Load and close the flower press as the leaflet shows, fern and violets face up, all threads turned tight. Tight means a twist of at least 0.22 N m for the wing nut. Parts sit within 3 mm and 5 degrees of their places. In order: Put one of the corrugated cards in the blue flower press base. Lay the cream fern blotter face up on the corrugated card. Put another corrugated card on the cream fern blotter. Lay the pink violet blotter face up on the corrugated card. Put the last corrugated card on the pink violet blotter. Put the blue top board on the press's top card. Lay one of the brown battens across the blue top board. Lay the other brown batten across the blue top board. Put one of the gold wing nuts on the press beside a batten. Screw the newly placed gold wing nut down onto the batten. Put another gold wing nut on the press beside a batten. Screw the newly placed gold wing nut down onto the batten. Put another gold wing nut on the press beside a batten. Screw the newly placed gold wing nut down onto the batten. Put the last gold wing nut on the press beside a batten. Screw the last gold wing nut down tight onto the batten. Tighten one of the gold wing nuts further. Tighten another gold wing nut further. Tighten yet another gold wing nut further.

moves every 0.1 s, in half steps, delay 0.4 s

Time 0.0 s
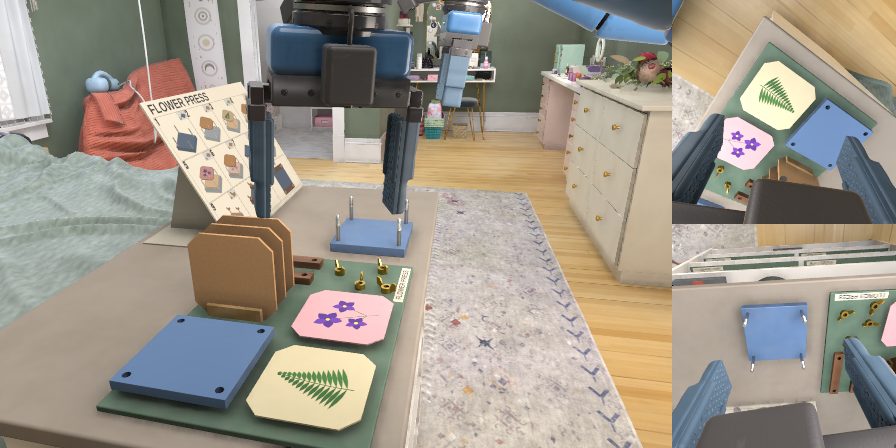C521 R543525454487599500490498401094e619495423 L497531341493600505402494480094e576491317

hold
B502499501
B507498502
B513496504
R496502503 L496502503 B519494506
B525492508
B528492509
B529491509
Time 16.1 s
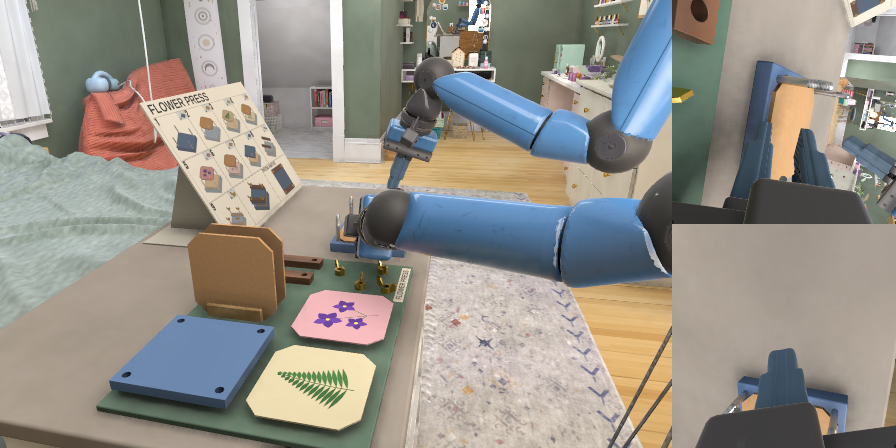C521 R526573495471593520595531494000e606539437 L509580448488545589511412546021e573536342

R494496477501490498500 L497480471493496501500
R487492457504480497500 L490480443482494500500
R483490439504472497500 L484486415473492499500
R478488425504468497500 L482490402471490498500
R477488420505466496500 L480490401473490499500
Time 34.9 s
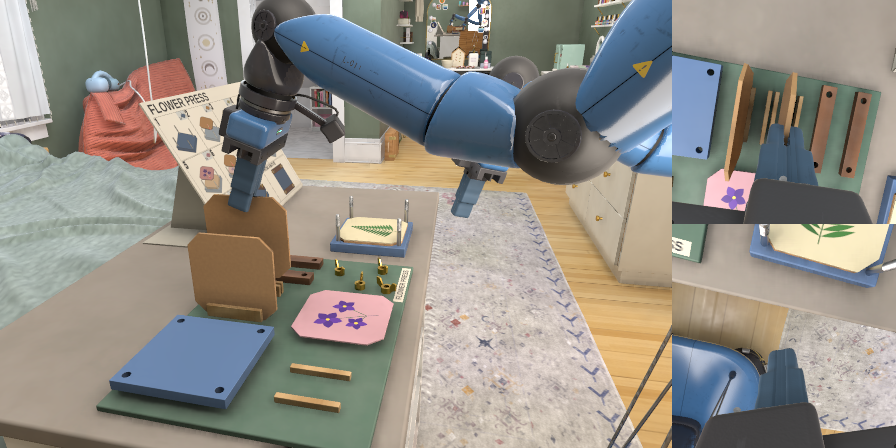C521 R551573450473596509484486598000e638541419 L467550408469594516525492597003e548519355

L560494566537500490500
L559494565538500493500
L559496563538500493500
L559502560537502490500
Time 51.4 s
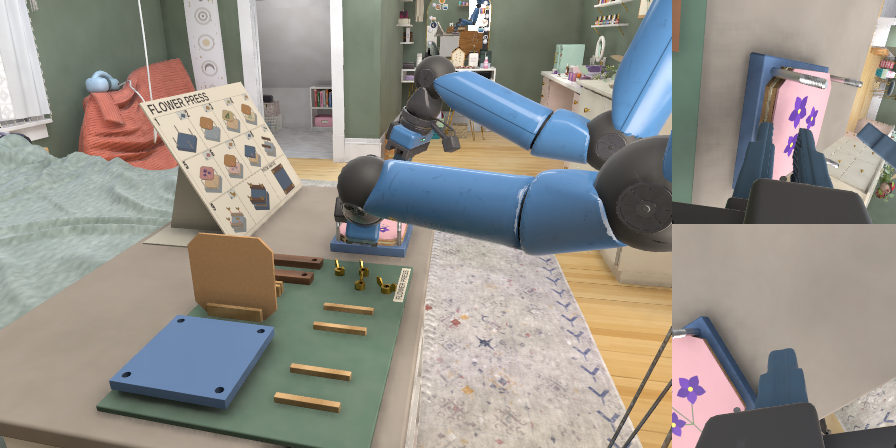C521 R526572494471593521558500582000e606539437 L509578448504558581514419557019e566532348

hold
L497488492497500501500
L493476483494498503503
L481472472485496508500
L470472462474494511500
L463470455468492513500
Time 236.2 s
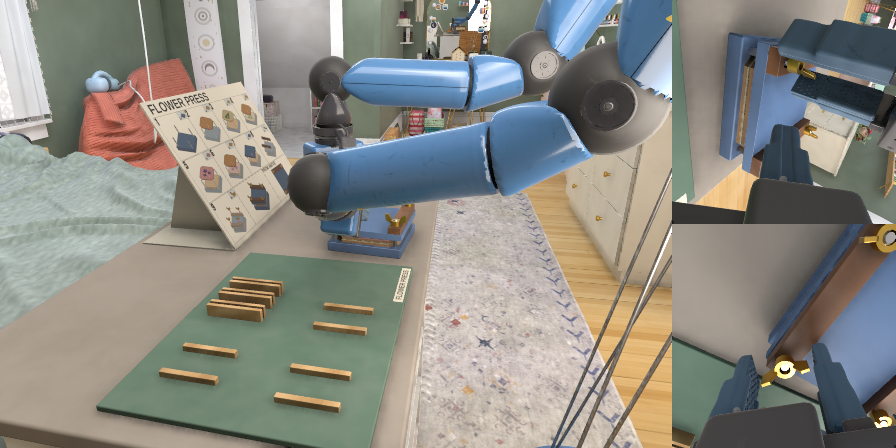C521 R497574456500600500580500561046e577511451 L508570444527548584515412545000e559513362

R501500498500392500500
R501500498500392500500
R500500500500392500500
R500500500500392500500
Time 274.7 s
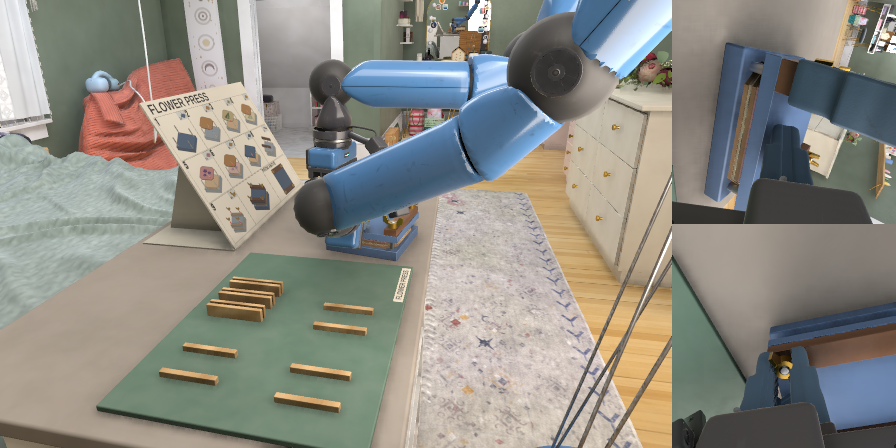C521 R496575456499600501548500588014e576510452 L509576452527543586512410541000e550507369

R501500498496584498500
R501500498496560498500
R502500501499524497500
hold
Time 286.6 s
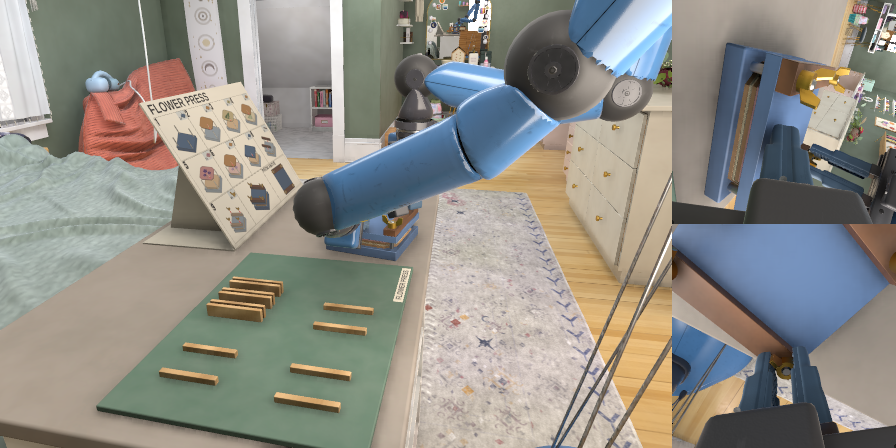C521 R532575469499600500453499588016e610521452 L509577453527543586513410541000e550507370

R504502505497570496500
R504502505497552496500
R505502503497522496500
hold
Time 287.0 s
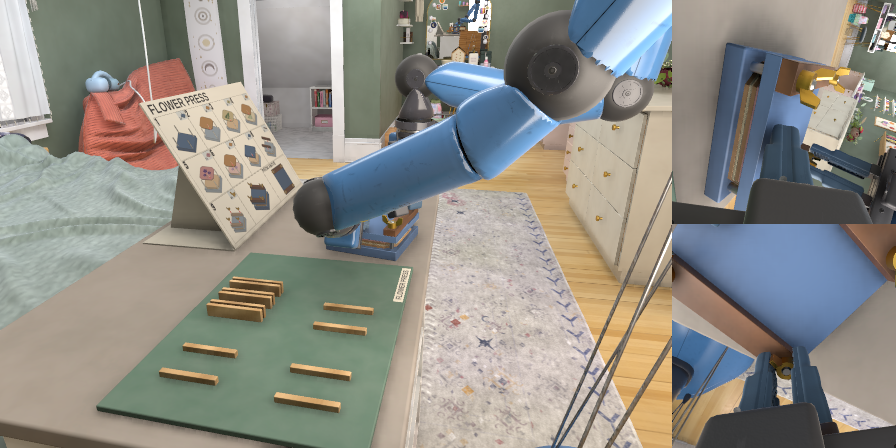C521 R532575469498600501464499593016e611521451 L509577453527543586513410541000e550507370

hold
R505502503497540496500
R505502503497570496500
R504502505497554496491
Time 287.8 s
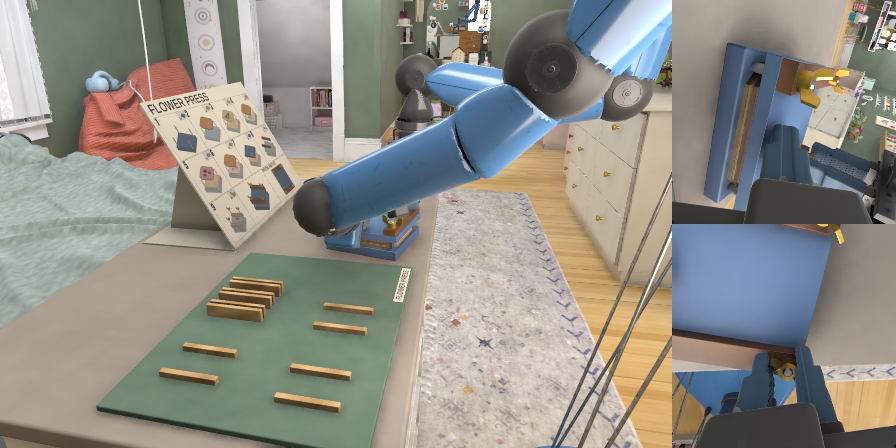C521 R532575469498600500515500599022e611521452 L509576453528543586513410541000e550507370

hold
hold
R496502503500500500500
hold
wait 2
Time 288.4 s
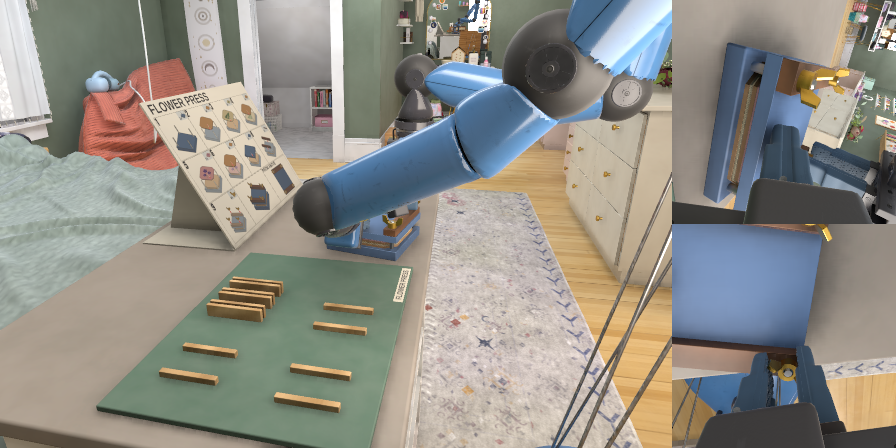C521 R532575469498600500517500599022e610521452 L509577453528543586513410541000e550507370

R495502502500500500500
hold
hold
hold
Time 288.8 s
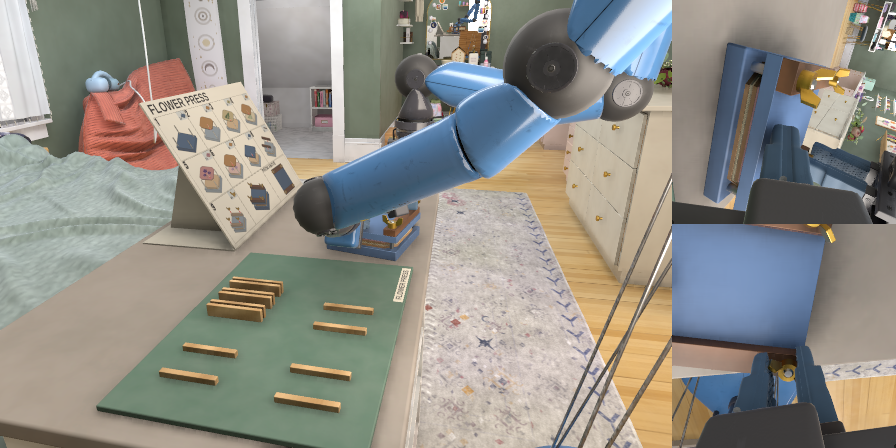C521 R532575469498600501515499599021e610521452 L509577453527543586513410541000e550507370

R501502503498484495520
R506502506498458495500
R507502504497466496500
R507502504499490497528
hold
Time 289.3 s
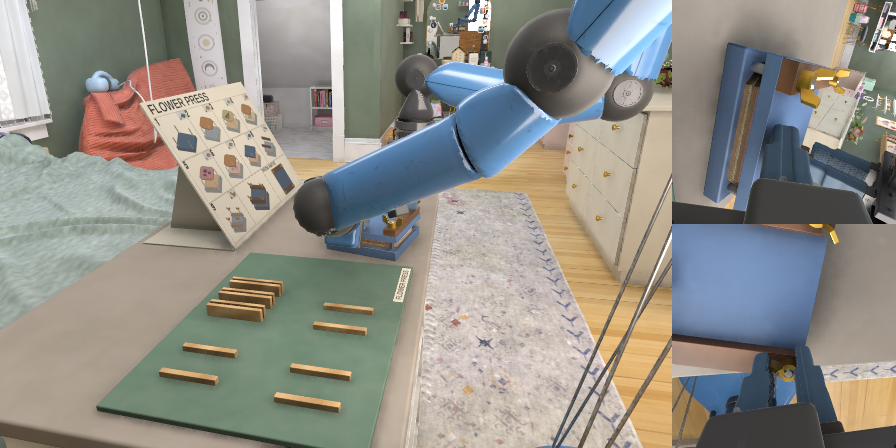C521 R532575469498600501511499599020e610521452 L509577453527543586513410541000e550507370

R497504501
hold
R495504502498496499500
R495502502498474499500
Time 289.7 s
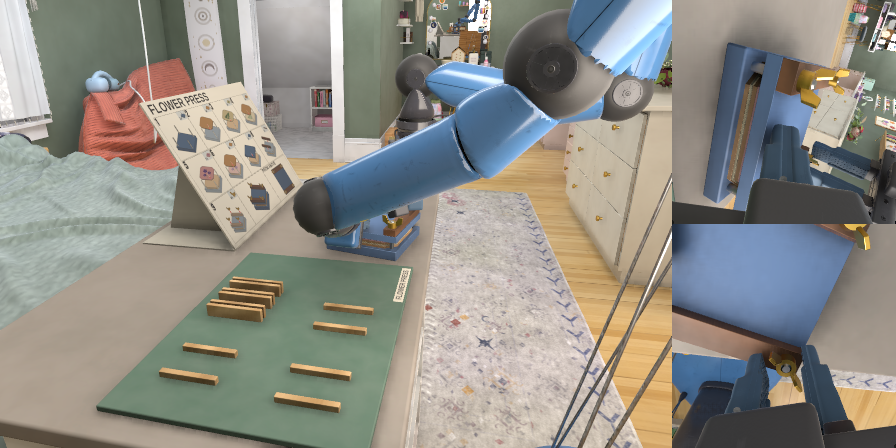C521 R534574469500600500492500600044e611521451 L509576453527543586513410541000e550507370

R495502502500450500500
R495500502500430500500
R495500502500416500500
R495500502500410500500
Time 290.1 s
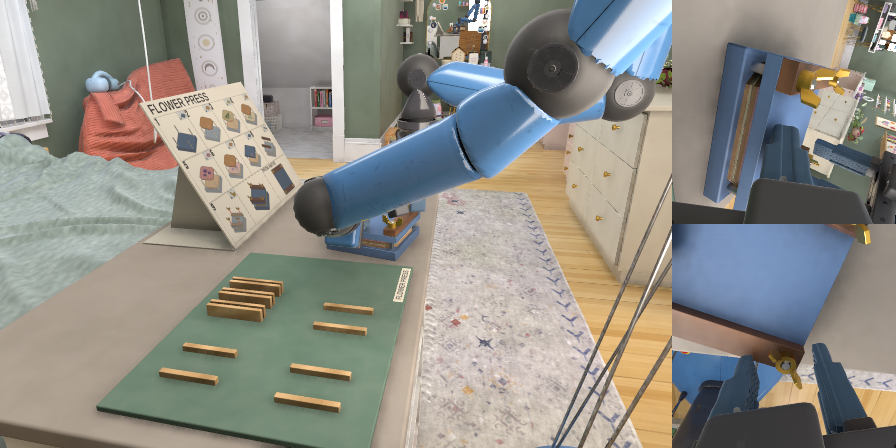C521 R534574469500600500488500599046e611521451 L509577453527543586513410541000e550507370

R495500502501408498500
R495500502501408498500
R495500502500408500500
R496500503498408499500
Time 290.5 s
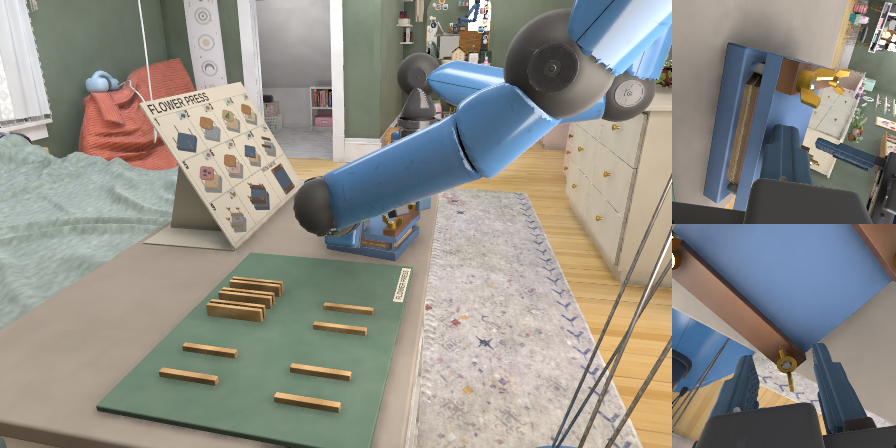C521 R534574469499600500437500577046e611522451 L509577453527543586513410541000e550507370

R495500504500410500500
R494500503500422500500
R495500502501436498500
R495500502501452498500
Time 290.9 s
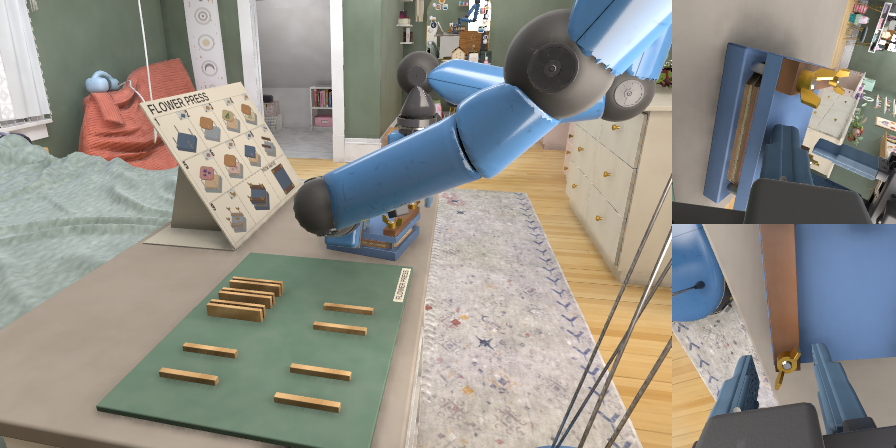C521 R534573468499600500401499517046e611522451 L509577453527543586513410541000e550507370

R495500502500468500500
R495492502498484499500
R494482503498494499490
R479478509500492500500
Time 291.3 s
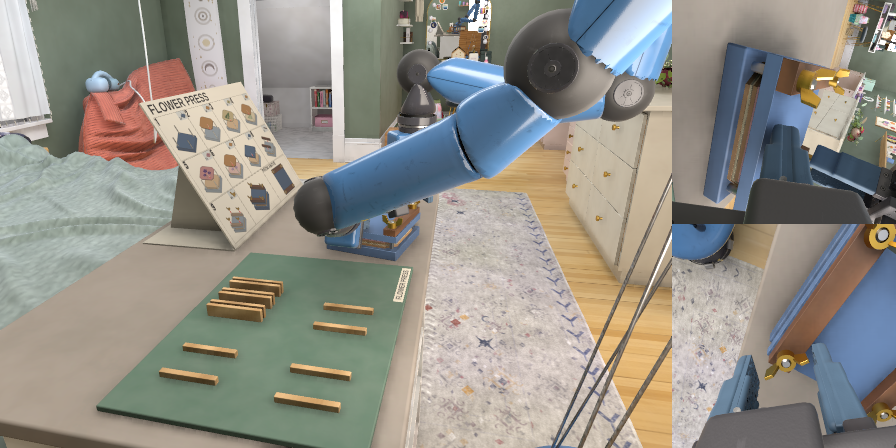C521 R534572469500600500407500462046e611521451 L509577453527543586513410541000e550507370

R467480516501484498500
R451490524501474498500
R439500529498468499500
R437502530498466499500
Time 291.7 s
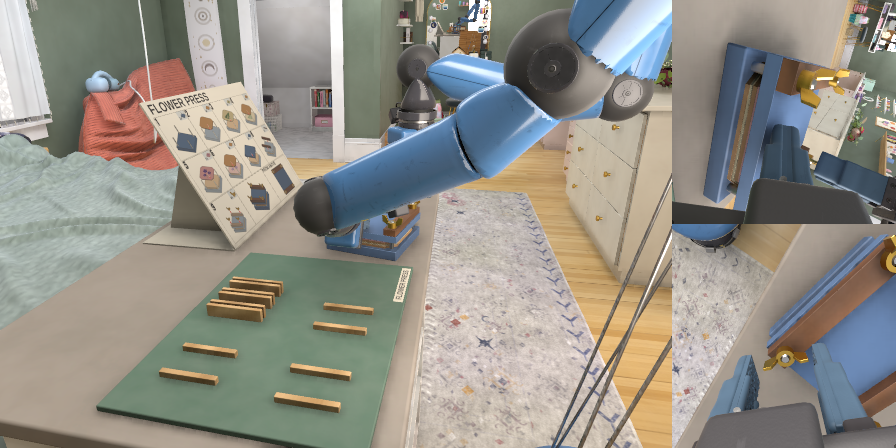C521 R533569469499600500413499451046e609521452 L509577453527543586513410541000e550507370

R438502531500464500500
R438504531502464501500
R442506528500468500500
R456514520500478500500
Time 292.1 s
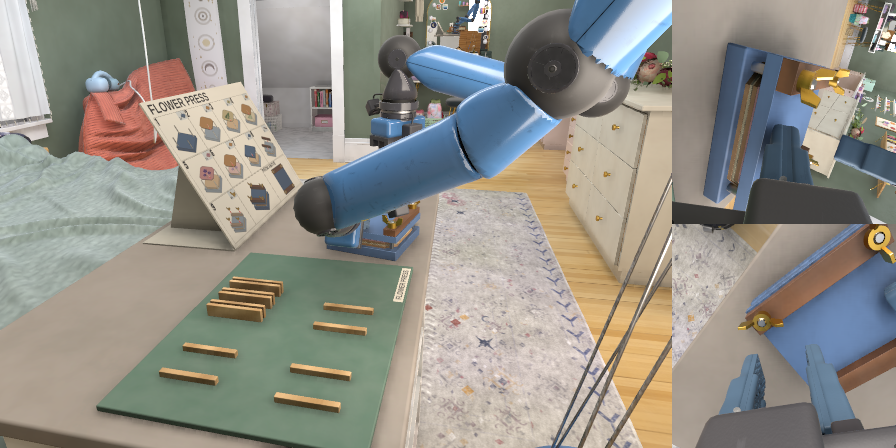C521 R523567474500600499425500434036e597519455 L509577453527543586513410541000e550507370

R473526513500488500500
R486532506500494500500
R494532503
R496524503
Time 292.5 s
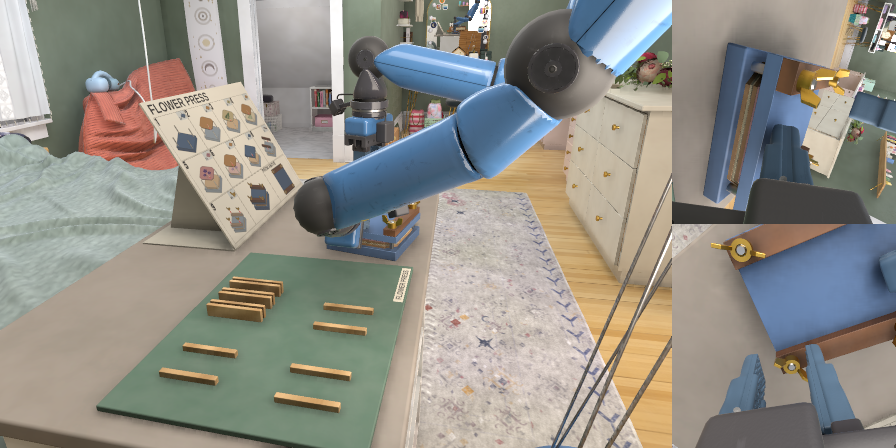C521 R511567480500600500444500417036e586515459 L509577453527543586513410541000e550507370

R496516503
R495510502
hold
hold
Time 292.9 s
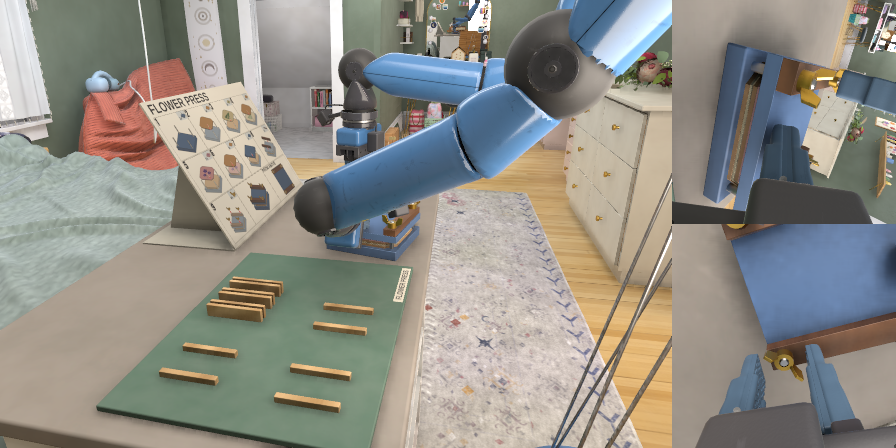C521 R509573481500600500447500415036e585514459 L509577453527543586513410541000e550507370

R495504502500500500475
hold
hold
hold
hold
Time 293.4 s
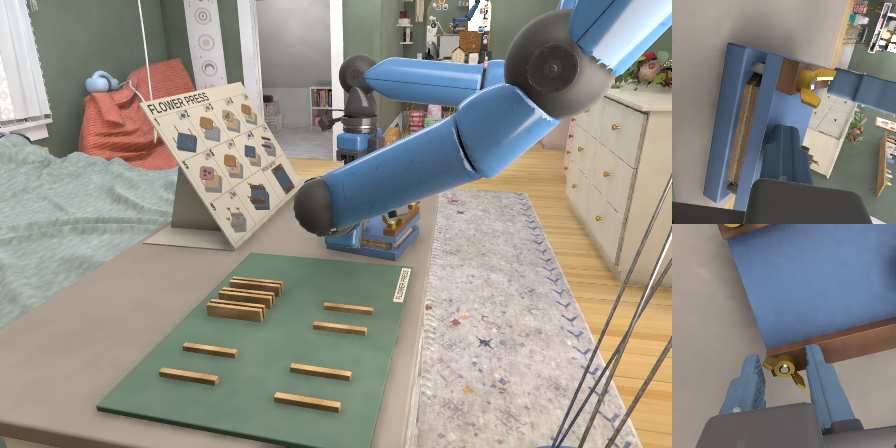C521 R509574481500600500447500415036e585514459 L509577453527543586513410541000e550507370

hold
hold
hold
R495504502500528500490
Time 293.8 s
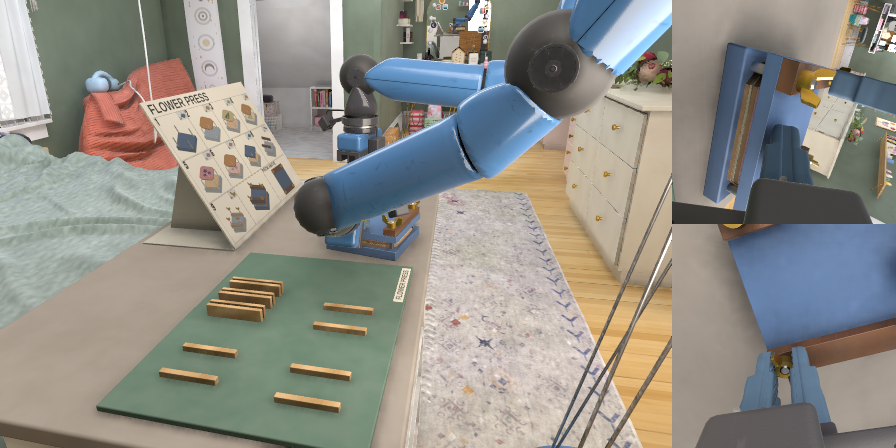C521 R509574481500600500447500415015e585514459 L509577453527543586513410541000e550507370

R495504502500558500500
R495504502500566500500
R495504502498566499500
R496504503498566499500
R496504503501568498500
R496504503501568498500
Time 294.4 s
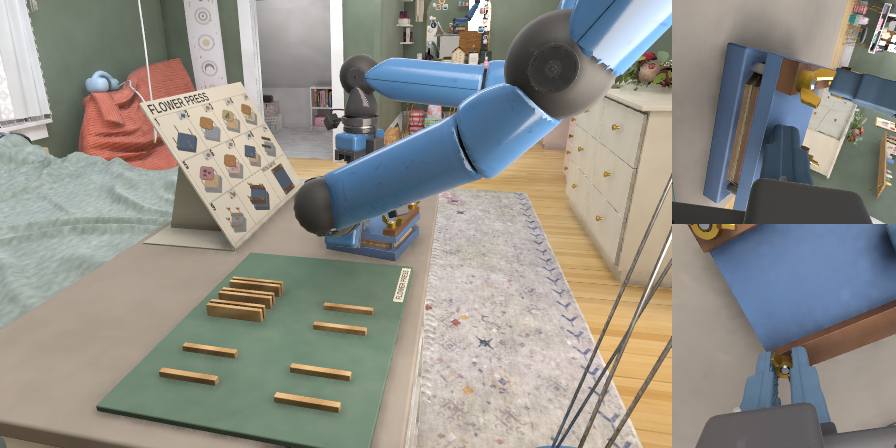C521 R509574481499600500426500433015e586514459 L509577453527543586513410541000e550507370

R496504503499566497500
R498504504499558497500
R498504504498548499500
R498504504499538497500
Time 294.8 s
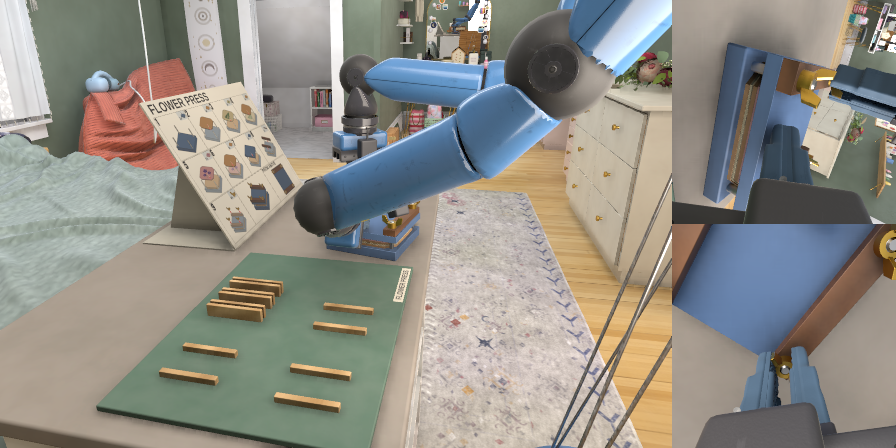C521 R509574481499600500402499479014e585514459 L509577453527543586513410541000e550507370

R498504504501528498500
R500504504501516498500
hold
hold
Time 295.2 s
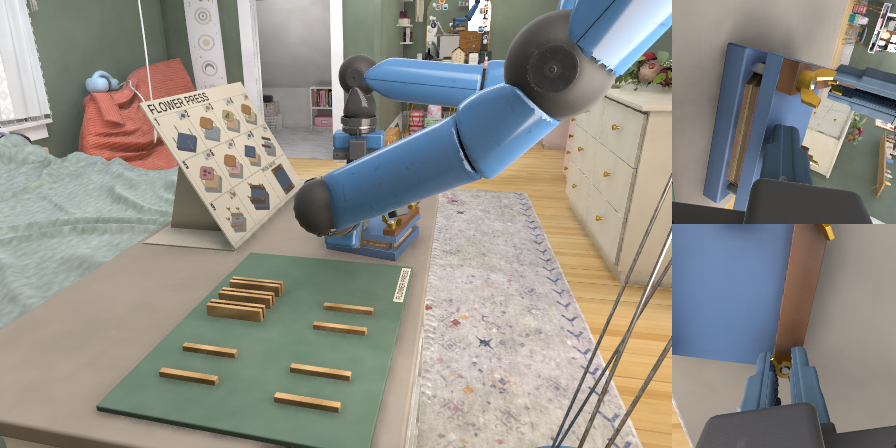C521 R509574481499600500402499520014e585514459 L509577453527543586513410541000e550507370

R500504504499530497500
R500504504499562497500
R501504503499572497500
R501504503499572497500
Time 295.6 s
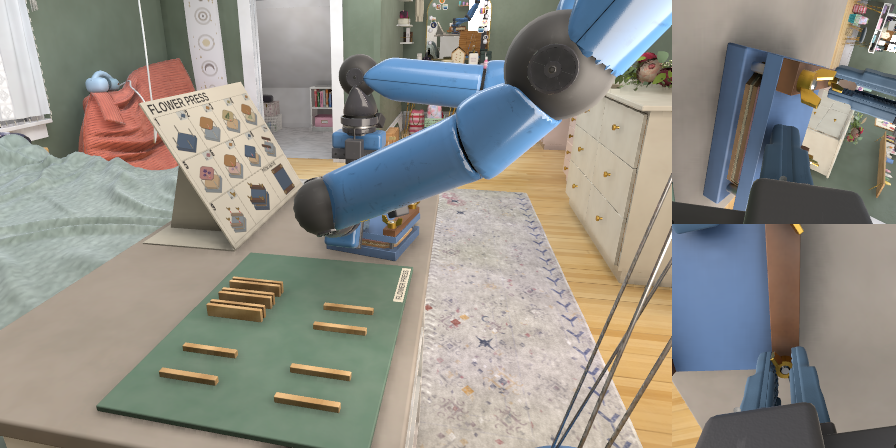C521 R509574481499600500405499530014e585514459 L509577453527543586513410541000e550507370

R501504503499572497500
R501504503499572497500
R502504501499564497500
R502504501499552497500
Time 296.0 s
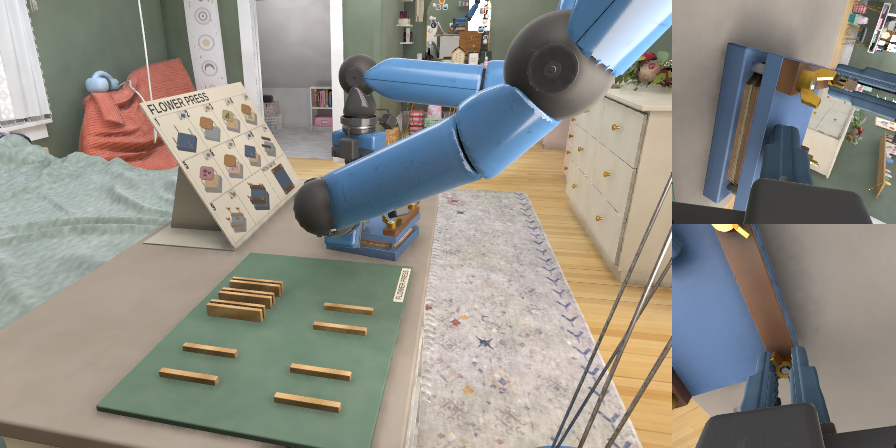C521 R508574481499600500427499568014e585514459 L509577453527543586513410541000e550507370

R502504501499542497500
R502504501499532497500
R503504499499516497500
hold
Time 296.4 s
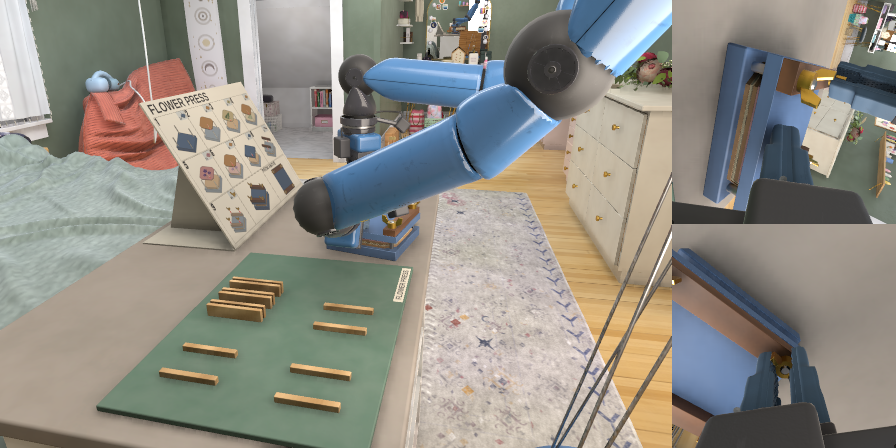C521 R508574481499600500469499595014e585514459 L509577453527543586513410541000e550507370

hold
R503504499497520496500
R503504499497540496500
R503504499499546497500
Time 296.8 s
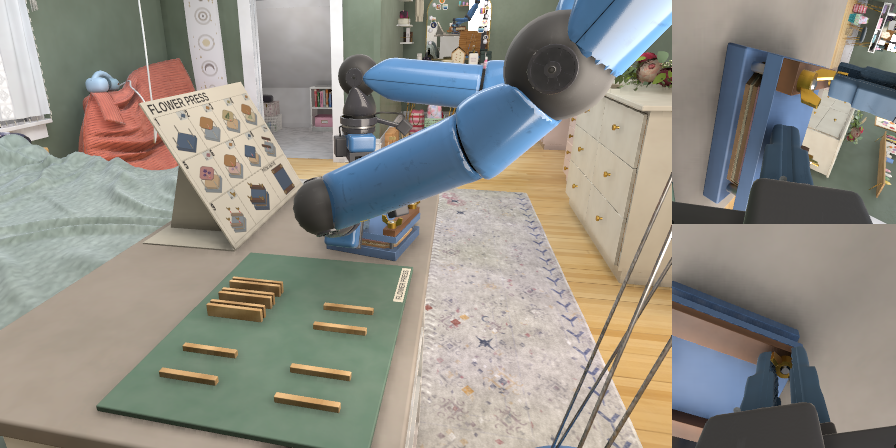C521 R508574481499600501488499599014e585514459 L509577453527543586513410541000e550507370

R503504499499546497500
R503504499497540496500
R503504499496534498500
R503504499496528498500
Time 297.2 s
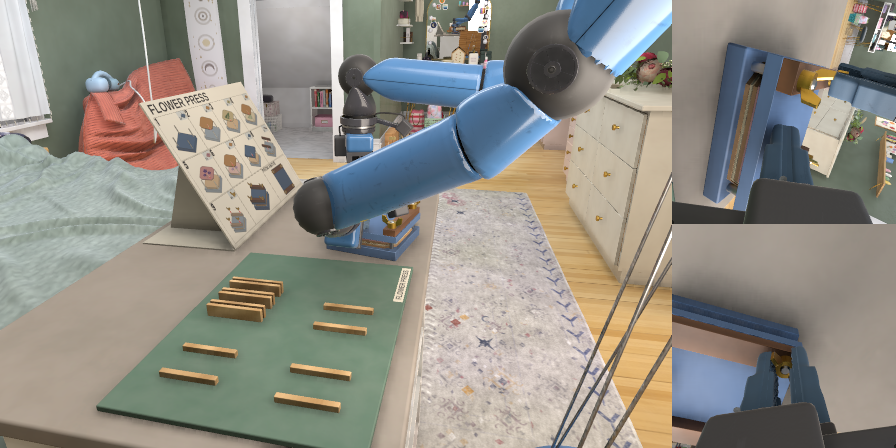C521 R508574481499600501508499600014e585514459 L509577453527543586513410541000e550507370

R502504496497520496500
R502504496499510497500
hold
R502504496497502496500
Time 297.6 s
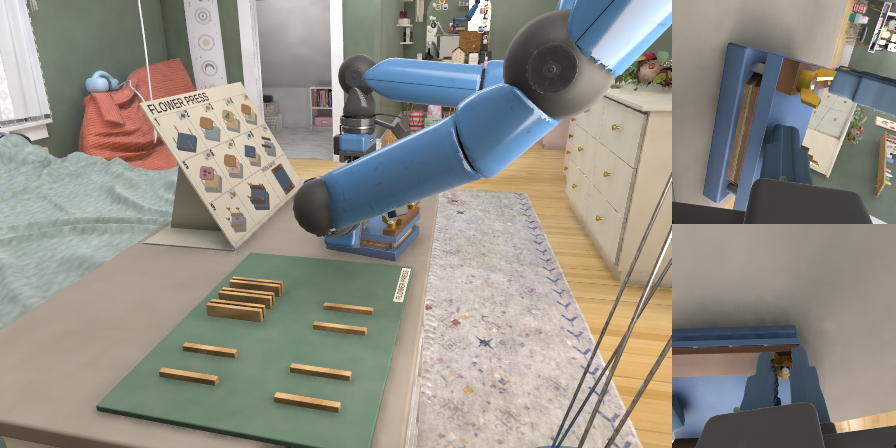C521 R508574481499600501536500593014e585514459 L509577453527543586513410541000e550507370

hold
hold
R502504496497518496500
R502504496497538496500
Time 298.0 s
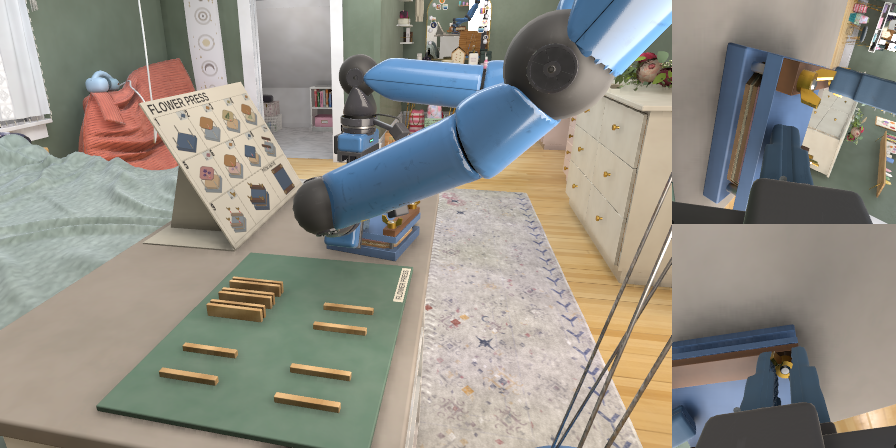C521 R508574481499600501542500591014e585514459 L509577453527543586513410541000e550507370

R502504496497546496500
R502504496496546498500
R502504496496542498500
R500504496496536498500
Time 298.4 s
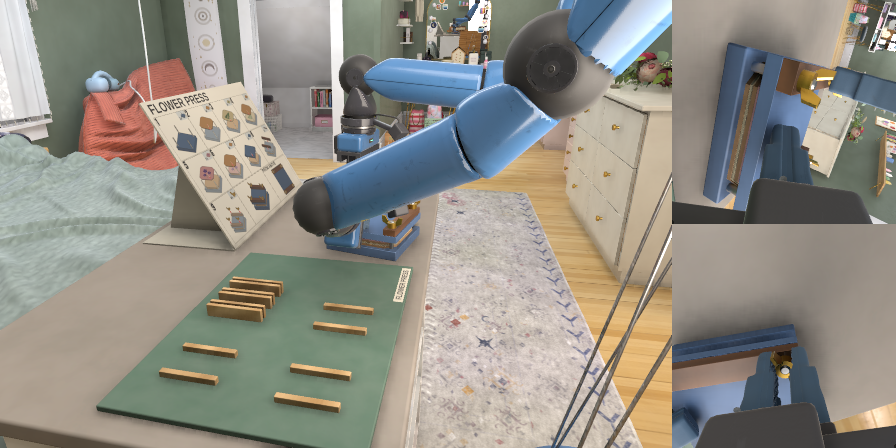C521 R508574481499600501552500586014e585514459 L509577453527543586513410541000e550507370

R500504496496528498500
R500504496496520498500
R500504496496512498500
hold
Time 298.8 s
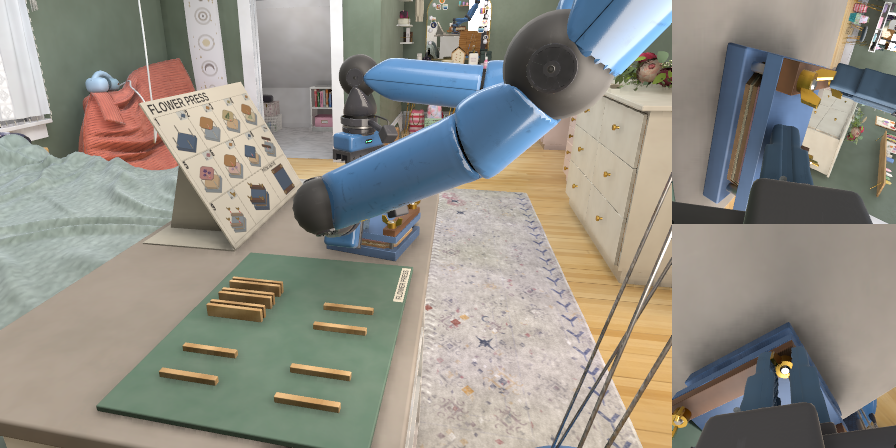C521 R509574482499600501576500565014e585514459 L509576453527543586513410541000e550507370

hold
R500504496496546498500
R500504496496582498500
R500504496496560498500
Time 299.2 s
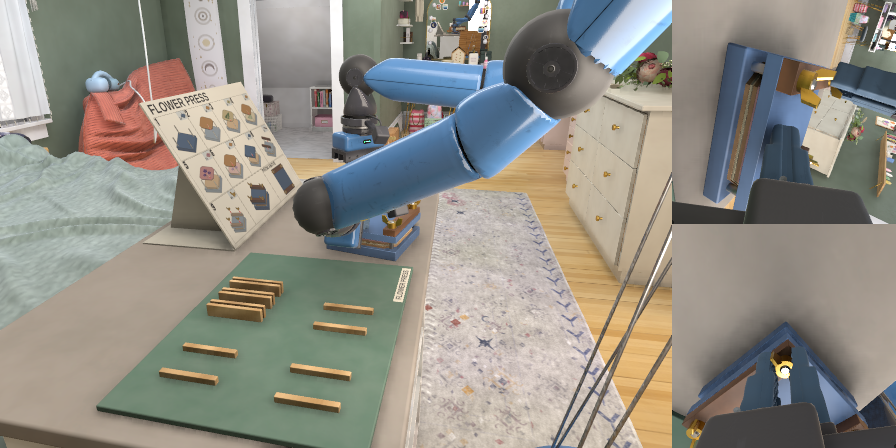C521 R509574482499600501584500555014e585514459 L509576453527543586513410541000e550507370

hold
hold
hold
R498504495498546499500
